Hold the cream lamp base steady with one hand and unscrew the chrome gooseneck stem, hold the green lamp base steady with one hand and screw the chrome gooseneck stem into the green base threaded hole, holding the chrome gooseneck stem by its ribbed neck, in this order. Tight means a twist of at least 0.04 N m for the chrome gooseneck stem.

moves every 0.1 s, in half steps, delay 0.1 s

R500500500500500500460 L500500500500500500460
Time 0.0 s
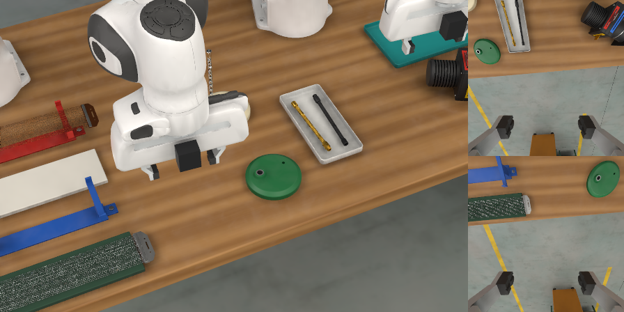C549 R477727443500600500595500531080e393646524 L580719502500600500595500531080e534631607

R501502513500502500460 L489506504504496502460
R501504533500506500460 L473518512509492504460
R505504559500510500460 L449534522515486506460
R505508580500514500465 L430546531522480510463
R505510594500514500500 L420552533526478511500
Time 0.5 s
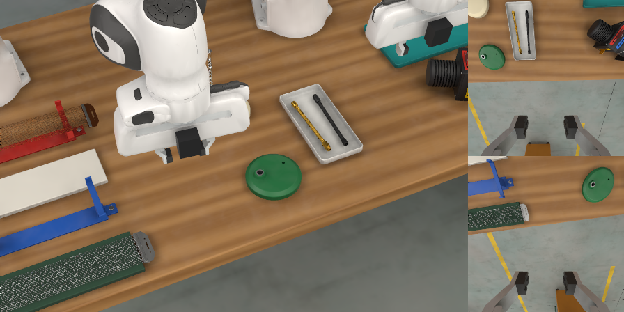C549 R477729455500600500597500524037e390642530 L570726507495599511591501541030e533631606

R505510594500514500500 L420554535525478513500
R505510594500516500500 L420556535526478516500
R505512596500516500500 L418554534526478516500
R505514596502514501500 L420554535523478517500
R505514594502514501500 L420556533523476518500
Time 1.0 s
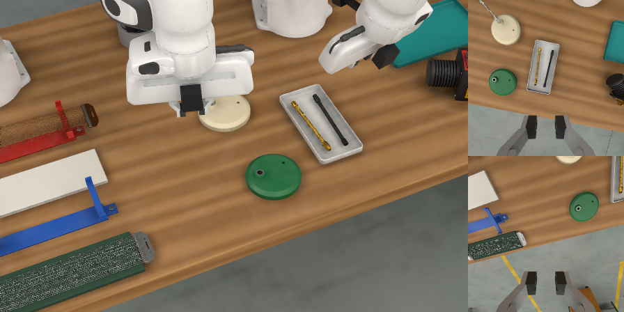C549 R479732481501600500600499509022e384637541 L547741517477592531580500560022e533632601

R505514594500516500500 L420558533522476520500
R505516594500514500500 L421558531520478519500
R505518594501514503500 L421558531519478521500
R505520594501516503500 L421558531518476523500
R505520594500516500500 L424560530518476523500
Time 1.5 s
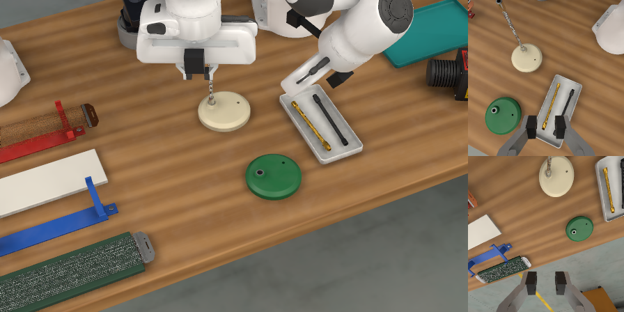C549 R480737507500600499600500493022e381634549 L525757526453579540564500577022e534634591

R503524593500514500500 L426562529516476524500
R504526591502514501500 L426566529515476526500
R505530589502514501500 L427568527513476525500
R505532580500512500500 L437564525512478523500
R503534569500512500500 L448558519509480519500
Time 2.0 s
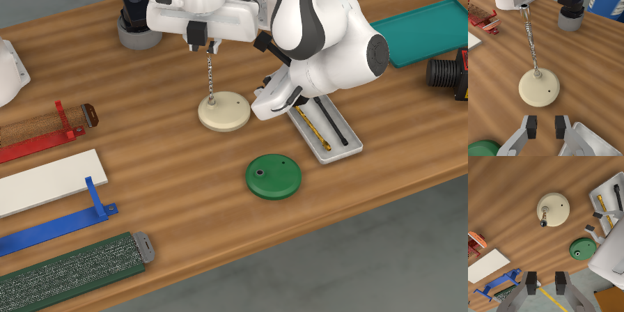C549 R482744532499600499598500479022e381634553 L505775533429559538546499589022e537641575

R504528552501510498500 L464548513506484516500
R502524536503506499500 L477536508503488512500
R502516520 L486522503501492507500
R500510511500502500500 L492514503500496504500
R500504504 L497506501501498503500
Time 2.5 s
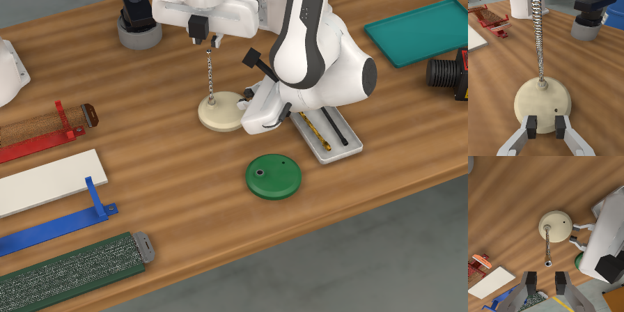C549 R482750541500600500596500473022e384635554 L499783536420550533538500593022e540648566

hold
R500500500
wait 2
L493504501
R502500496 L484512502
R502500494 L481518503
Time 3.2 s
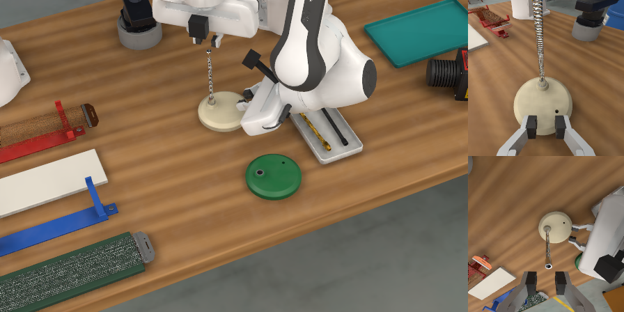C549 R482750541500600500596500473022e384635554 L498784536420550532537500593022e540649565

R501500494 L486522503
R502498496 L490518502
L496512500
L499508497
L500506500
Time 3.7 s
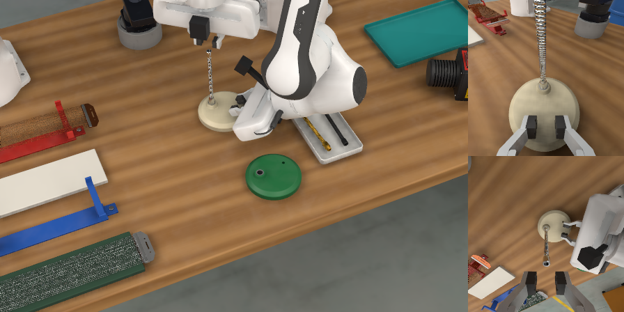C549 R483750540500600500596500473022e384635553 L495789536420550533537500593022e540652561

L501506503
L501506503
hold
hold
hold
R500514500500506500500
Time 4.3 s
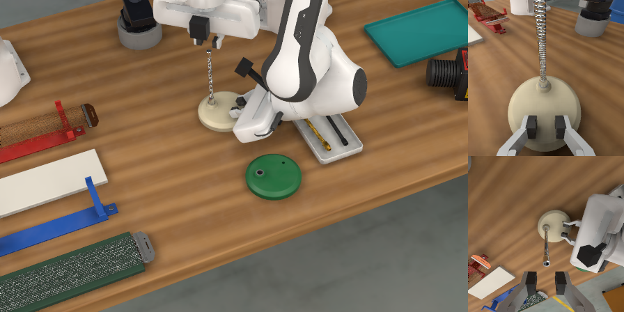C549 R483750540500600500596500473022e384635553 L495790536419550532537500593022e540652561

R502528501500512500500
R500540500502514501500
R500542500500514500500 L499506502
R500542500500514500500
R501534503500514500500
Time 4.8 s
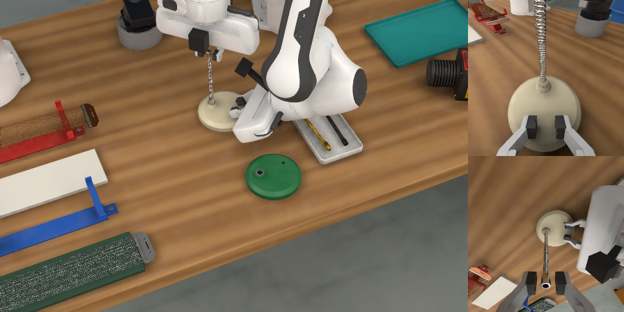C549 R483760540500600500592500461022e391637550 L495790536419550532537500593022e540652561

R500524500500514500500
R500516500500514500500
hold
hold
hold
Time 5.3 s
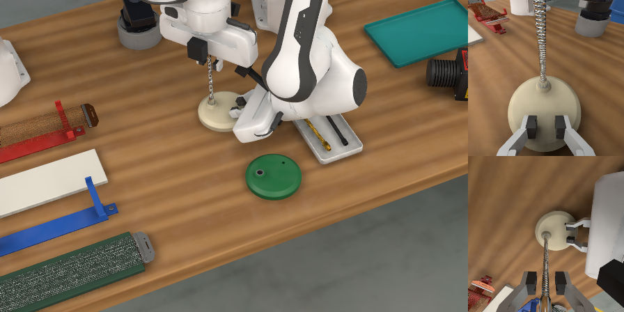C549 R483764540500600500588500452022e393639549 L495790536419550532537500593022e540652561

R500500500500500500478
hold
hold
hold
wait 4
R500500500500456500500
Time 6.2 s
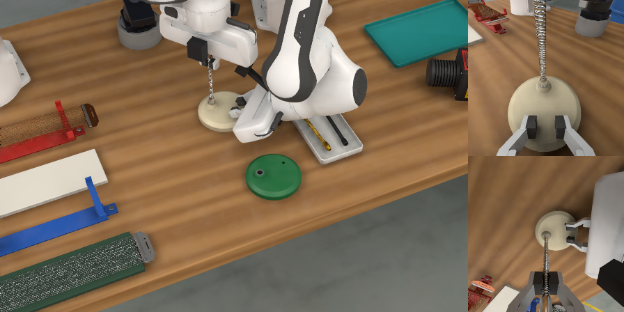C549 R483764540500600500588500452007e393639549 L495790536419550532537500593022e540652561

R500500500500412500500
R500500500500398500500
R500500500500398500500
R500500500500398500500
R500500500500400500500
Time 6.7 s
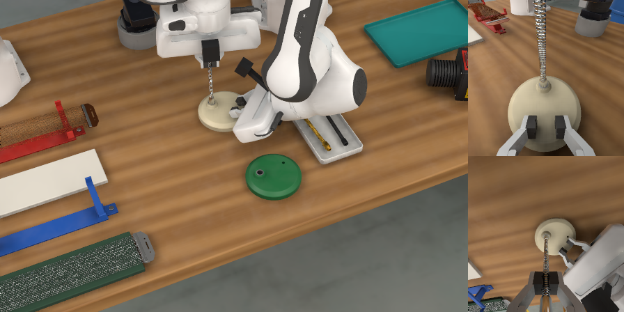C549 R483764540500600500594500534007e393639547 L495790536419550532537500593022e540652561

R500500500500400500500
R500500500500400500500
R500500500500400500500
R500500500500400500500
R498500499500398500500
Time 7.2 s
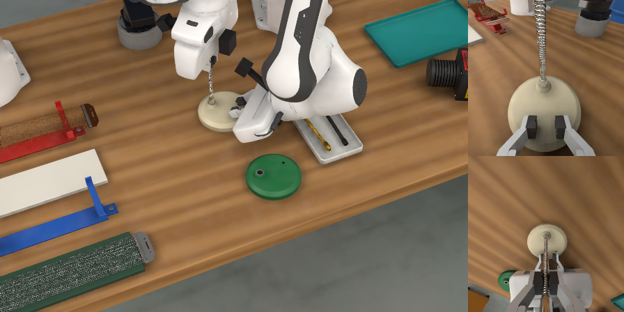C549 R483764540500600500524500597007e392639545 L495790536419550532537500593022e540652561

R499500497500398500500
R501500498500400500500
R501500498500400500500
R499500497500400500500
R499500497500400500500
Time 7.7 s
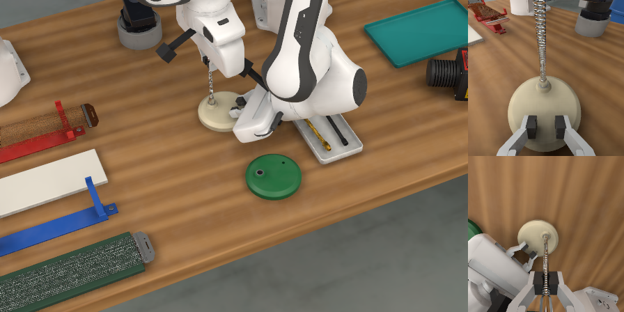C549 R483764540500600500431500573007e392639541 L495790536419550532537500593022e540652561

R501500498500398500500
R501500498500398500500
R501500498500400500500
R501500498500400500500
R501500498500400500500
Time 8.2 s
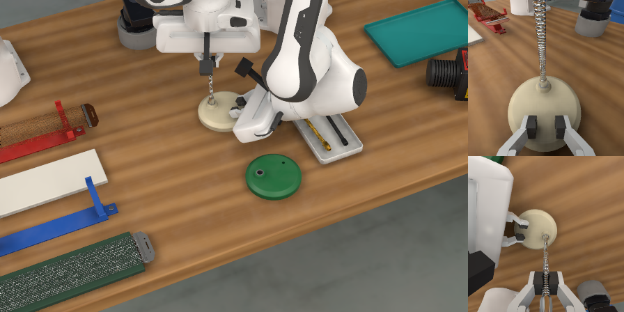C549 R483763540500600500402500482007e391640537 L495790536419550532537500593022e540652561

R501500498500400500500
R501500498500400500500
R501500498500400500500
R501500498502398501500
R501500498502398501500
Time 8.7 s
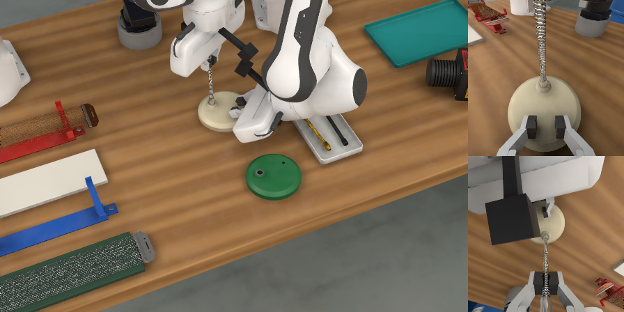C549 R483763540500600500461500408007e390642530 L495790536419550532537500593022e540652561

R501500498500400500500
R501500498500408500510e495510472
R501500498500444500509e498506484
R500500500500482500500e500502496
hold
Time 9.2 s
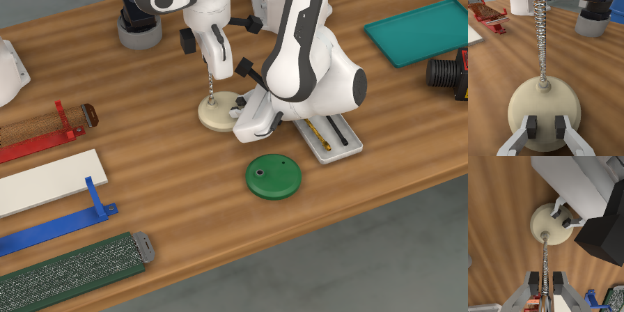C549 R483763540500600500535500406017e388644524 L495790536419550532537500593022e540652561

hold
R500500500
hold
hold
R500500500500546500500 L502508501
R500500500500592500500
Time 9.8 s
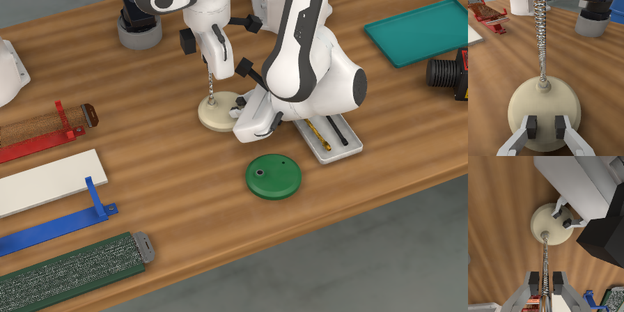C549 R483763540500600500531500405016e389644525 L495790536419550532537500593022e540652561

R500500500500606500500 L499508502
R500500500500606500500
R500500500500606500500
R500500500498604499500
R500500500498604499500
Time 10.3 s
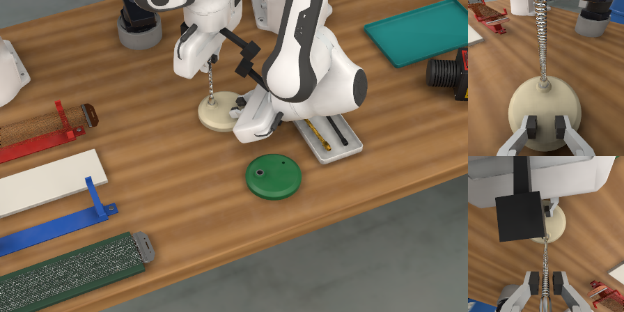C549 R483764540499600500434500425016e391641534 L495790536419549532537500593022e540652561

R500498500498604499500
R500498500500604500500
R502500501500604500500
R500500500498604499500
R500500500498604499500
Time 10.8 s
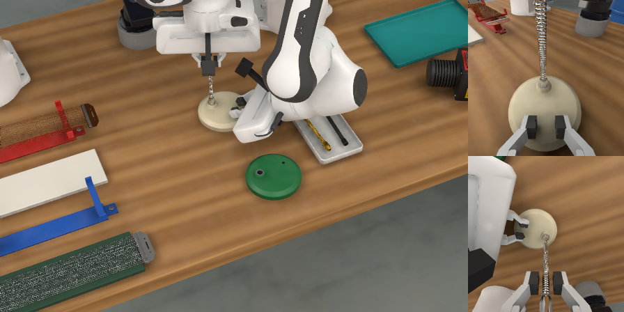C549 R483763540499600500402499517016e391640540 L495790536419549532537500593022e540652561

R500500500500604500500
R500500500500604500500
R500500500498604499500
R500500500498606499500
R500500500500604500500
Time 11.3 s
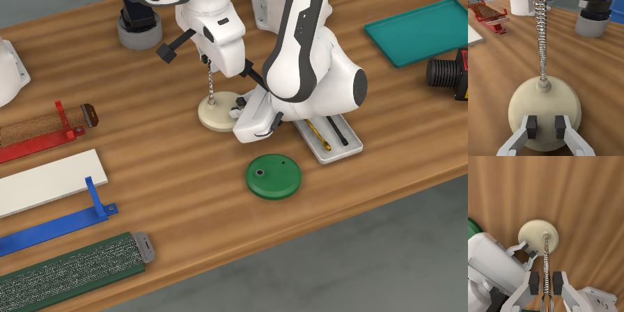C549 R483763540500600500464500593016e392639544 L495790536419549532537500593022e540652561

R500500500500604500500
R500500500500604500500
R499500502500604500500
R500500500500604500500
R500500500500604500500
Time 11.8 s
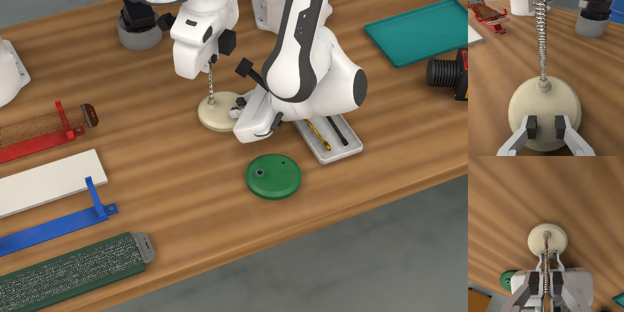C549 R483763540500600500562500579016e392639547 L495790536419549532537500593022e540652561

R500500500500604500500
R500502500500604500500
R500500500500604500500
R500500500500598500484
R500500500500562500500
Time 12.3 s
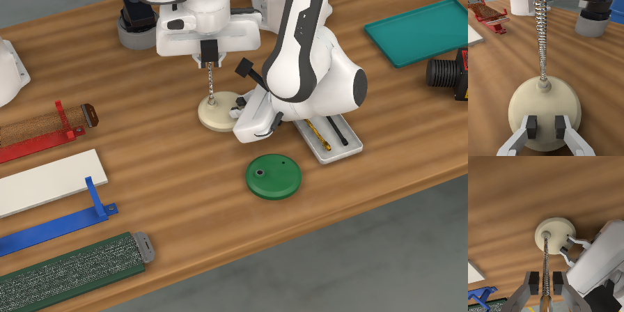C549 R483763540500600500599500489016e393639549 L495790536419549532537500593022e540652561

R500500500500524500500
R500500500500502500500
R500500500500486500500
R500500500500452500500
R500500500500416500500
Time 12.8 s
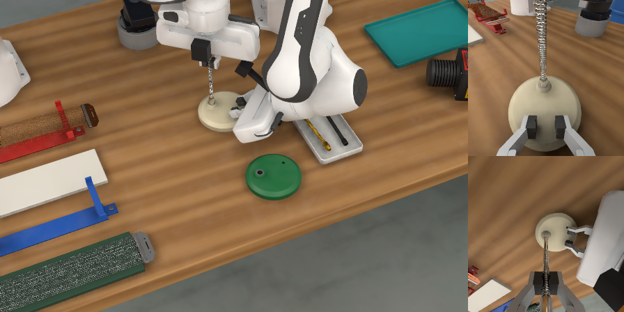C549 R483763540500600500598500478007e393639549 L495790536419549532537500593022e540652561

R500500500500400500500
R500500500500396500500
R500500500499396502500
R500500500499396502500
R500500500500396500500
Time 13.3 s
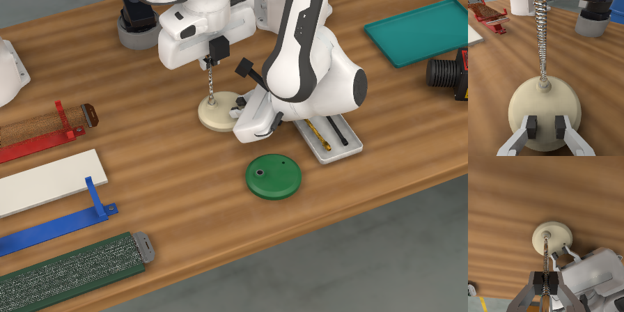C549 R483763540500600500572500569007e393639546 L495790536419549532537500593022e540652561

R498500499500394500500
R498500499500394500500
R498500499500396500500
R498500499500396500500
R498500499500396500500
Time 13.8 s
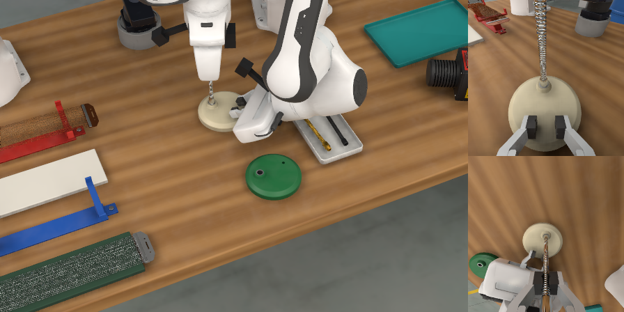C549 R483763540500600500477500597007e392639544 L495790536419549532537500593022e540652561

R499500497500396500500
R499500497500396500500
R499500497500396500500
R499500497500396500500
R499500497500396500500
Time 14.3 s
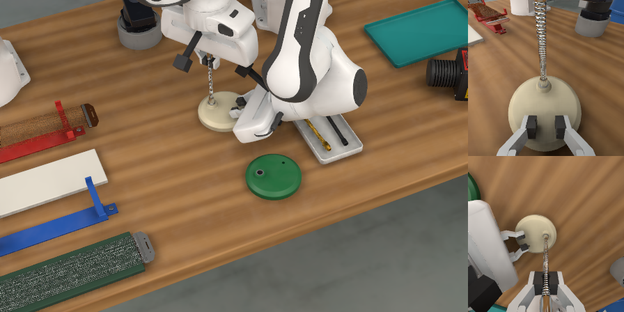C549 R483763540500600500405500531007e391640540 L495790536419549532537500593022e540652561

R499500497500394500500
R500500496500394500500
R502500496500396500500
R502500496500396500500
R502500496500396500500
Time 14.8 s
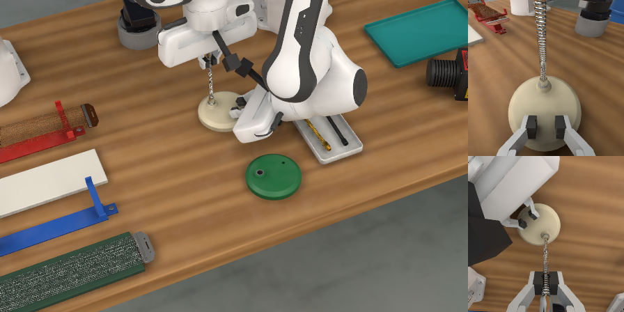C549 R483763540500600500425500434007e390641535 L495790536419549532537500593022e540652561

R501500498500396500500
R501500498500396500500
R503500499502396501500
R503500499502396501500
R503500499500394500500
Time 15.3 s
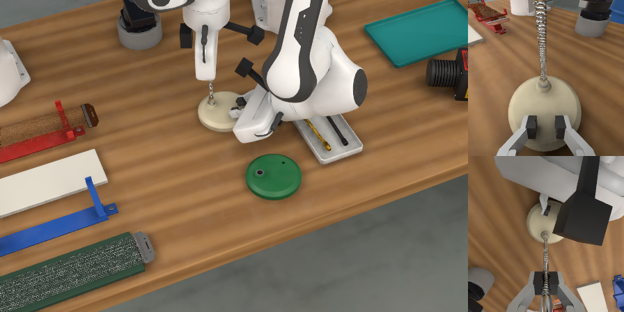C549 R483763540500600500518500402007e389644526 L495790536419549532537500593022e540652561

R503500499500402500510
R502500501503442499509e494516465
R502500501503482499500e497510481
R500500500500500500500e500502496
hold
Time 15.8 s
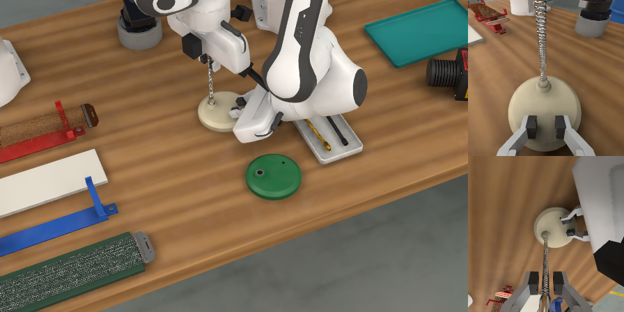C549 R483763540500600500569500428016e387647519 L495790536419549532537500593022e540652561

hold
hold
hold
R500500500500546500500
R500500500500590500500
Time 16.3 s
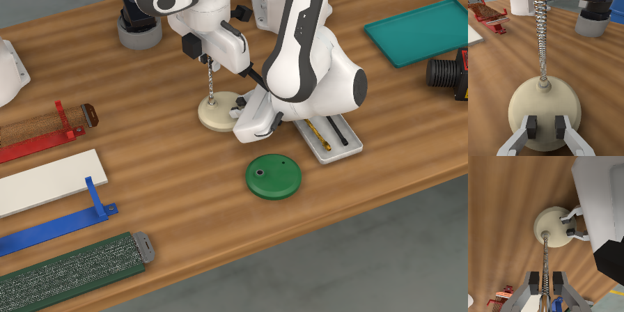C549 R483763540500600500557500418016e388646520 L495790536419549532537500593022e540652561

R500500500500604500500
R500500500500606500500
R499500502500604500500
R500500500498604499500
R500500500498604499500
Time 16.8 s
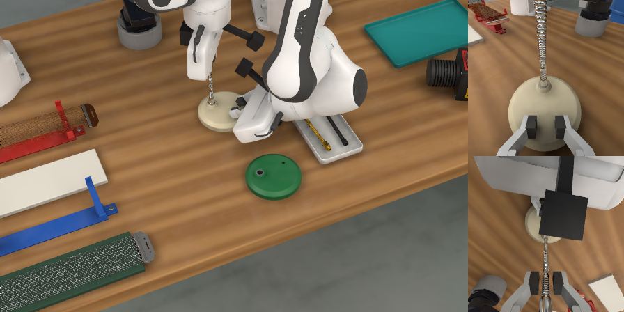C549 R483763540499600500460500408016e390642530 L495790536419549532537500593022e540652561

R502500501500602500500
R500500500500602500500
R500500500498604499500
R500498500498604499500
R500500500498604499500
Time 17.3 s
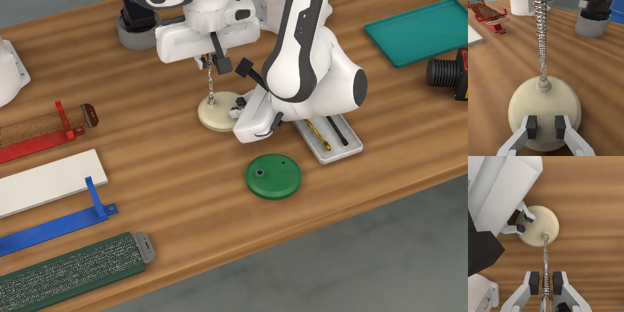C549 R483763540500600500401500486016e391640538 L495790536419549532537500593022e540652561

R500500500498604499500
R499500502500602500500
R500500500500602500500
R500500500500602500500
R500500500500604500500
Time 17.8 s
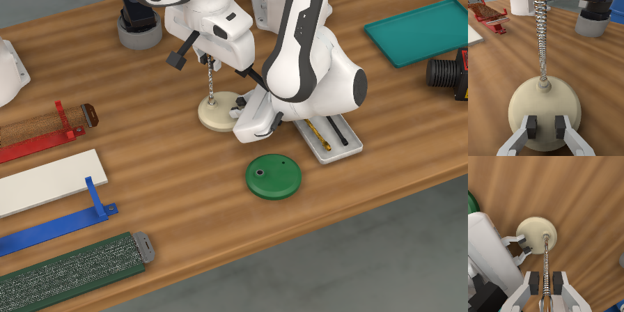C549 R483763540500600500436500577016e392639542 L495790536419549532537500593022e540652561

R500500500500604500500
R500500500500604500500
R500500500497604501500
R500500500497602501500
R500500500500602500500
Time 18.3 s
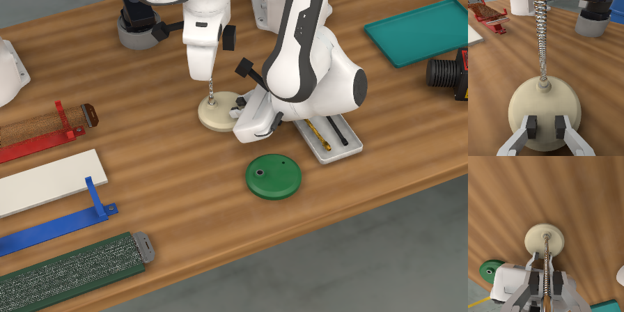C549 R483763540500600500532501595016e392639545 L495790536419549532537500593022e540652561

R500500500500604500500
R500500500500604500500
R500500500500604500500
R500500500500604500500
R499500502500602500500
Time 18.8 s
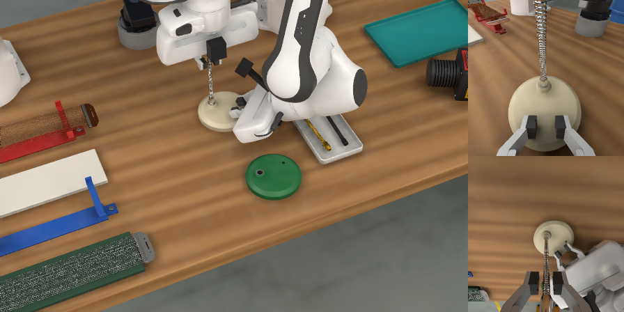C549 R483763540500600500598500522016e392639548 L495790536419549532537500593022e540652561

R500500500500596500484
R500500500500562500500
R500500500500522500500
hold
R500500500500488500500
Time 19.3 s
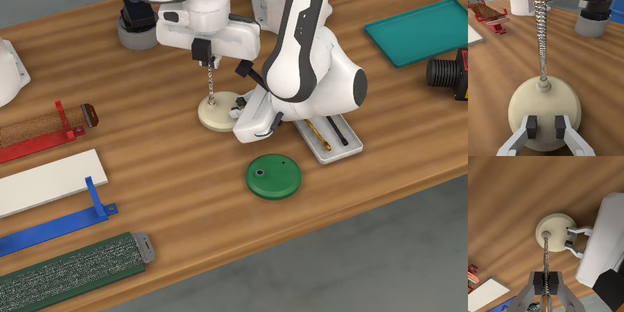C549 R483763540500600500596500473007e393638549 L495790536419549532537500593022e540652561

R500500500500452500500
R500500500500416500500
R500500500500400500500
R500500500500396500500
R500500500500396500500
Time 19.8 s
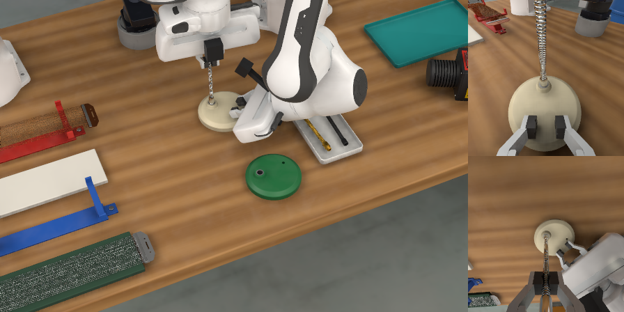C549 R483763540500600500588500548007e392639547 L495790536419549532537500593022e540652561

R500500500500396500500
R500500500500396500500
R500500500500396500500
R498500499500394500500
R498500499500394500500
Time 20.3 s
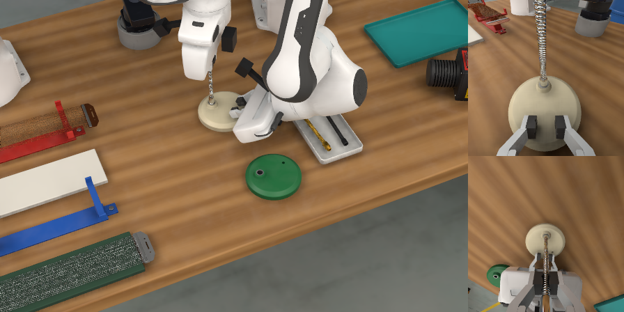C549 R483763540500600500504500600007e392639545 L495790536419549532537500593022e540652561

R498500499500396500500
R498500499500396500500
R499500497500396500500
R499500497500396500500
R499500497500396500500
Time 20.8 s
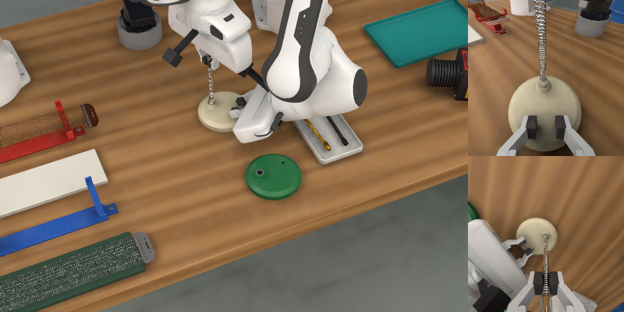C549 R483763540500600500417500555007e392639542 L495790536419549532537500593022e540652561

R499500497500396500500
R499500497500396500500
R499500497500394500500
R501500498502394501500
R501500498502396501500
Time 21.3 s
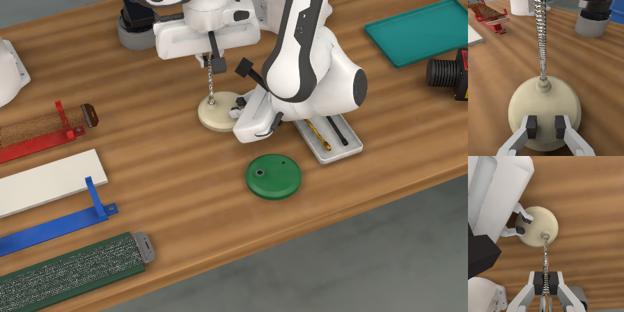C549 R483763540500600500410500456007e391640537 L495790536419549532537500593022e540652561

R501500498500396500500
R501500498500396500500
R501500498502396501500
R501500498502396501500
R503500499500396500500
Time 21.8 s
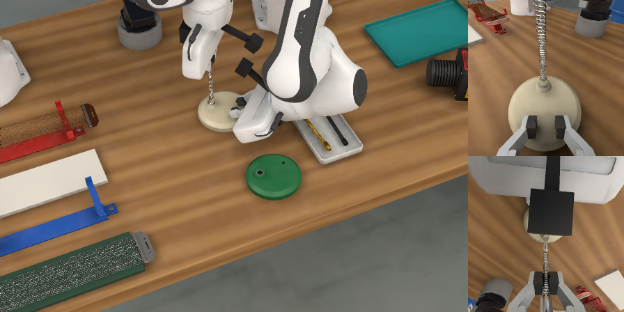C549 R483763540500600500491500400007e389642529 L495790536419549532537500593022e540652561

R503500499500394500500
R503500499502394501500
R502500501502404501510e489530439
R502500501503442499509e490526448
R502500501503482499500e495512476
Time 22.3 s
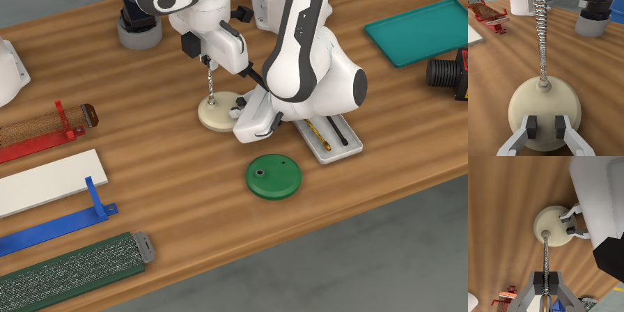C549 R483763540500600500571500430014e387648517 L495790536419549532537500593022e540652561

hold
hold
R500500500500502500500
hold
hold
R500500500500546500500
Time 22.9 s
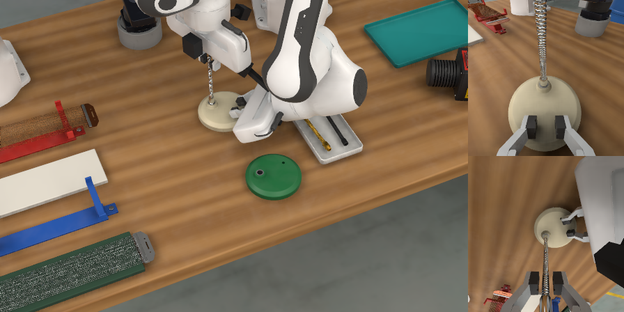C549 R483763540500600500571500430016e387648516 L495790536419549532537500593022e540652561

R500500500500590500500
R500500500500604500500
R499500497500606500500
R500500500498606499500
R499500502498604499500
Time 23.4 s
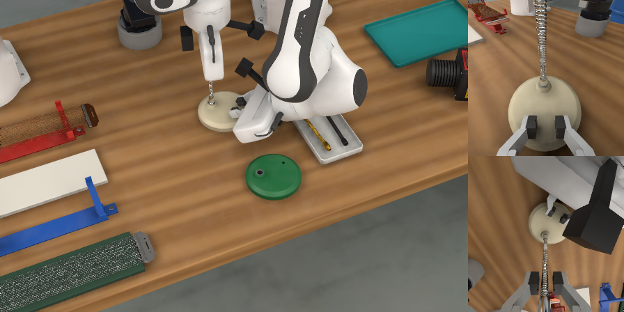C549 R483763540500600500493500400016e389643527 L495790536419549532537500593022e540652561

R500500500500604500500
R500500500500604500500
R500500500498602499500
R500498500498602499500
R500500500500604500500
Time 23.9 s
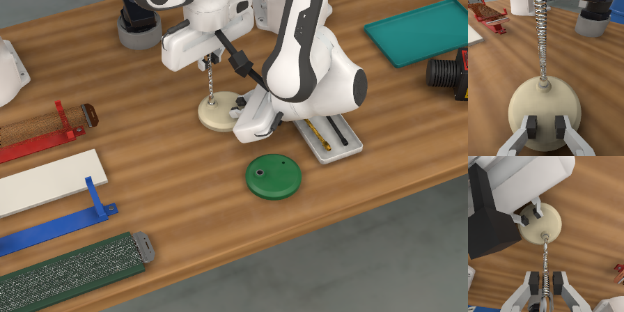C549 R483763540500600500411500454016e390641535 L495790536419549532537500593022e540652561

R500500500500604500500
R500500500498604499500
R502498501498604499500
R499500502500602500500
R500500500500602500500
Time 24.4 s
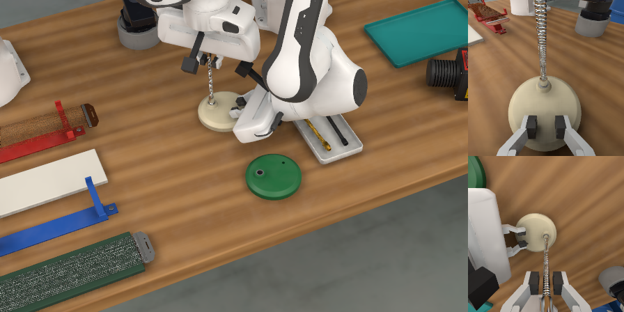C549 R483763540500600500415500552016e391639541 L495790536419549532537500593022e540652561

R500500500500604500500
R500500500500604500500
R500500500499604502500
R500500500497604501500
R500500500498604499500
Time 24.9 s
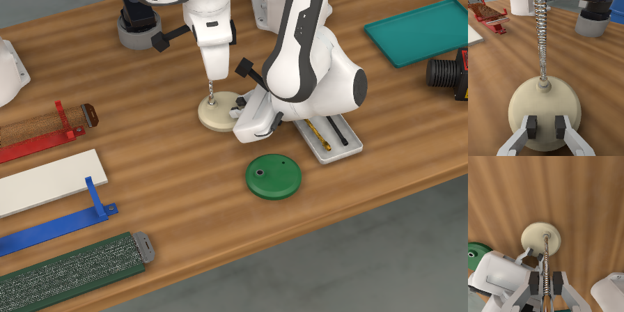C549 R483763540500600500500500600016e392639544 L495790536419549532537500593022e540652561

R500500500500602500500
R500500500500602500500
R500500500500604500500
R500502500500604500500
R500502500500604500500
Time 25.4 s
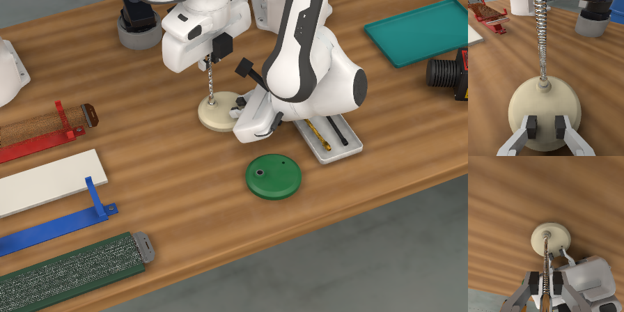C549 R483763540500600500585500552016e392639547 L495790536419549532537500593022e540652561

R499500502500604500500
R500498500500596500484
R500500500500562500500
R500500500500524500500
R500500500500500500500
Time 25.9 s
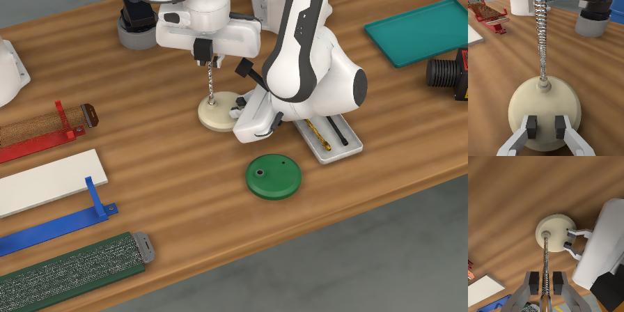C549 R483763540500600500597500475008e392638548 L495790536419549532537500593022e540652561

R500500500500486500500
R500500500500452500500
R500500500500416500500
R500500500500400500500
R500500500500396500500
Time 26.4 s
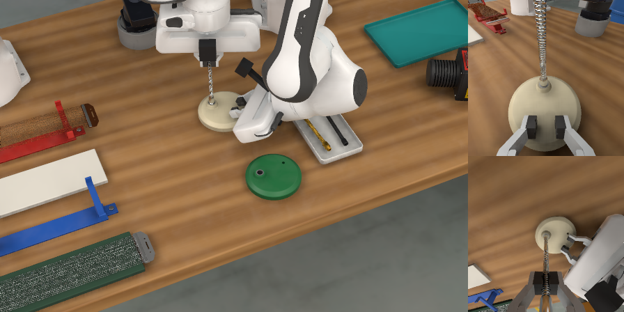C549 R483763540500600500598500521007e392639547 L495790536419549532537500593022e540652561

R500500500500394500500
R500500500500396500500
R500500500500396500500
R500500500500396500500
R498500499500396500500
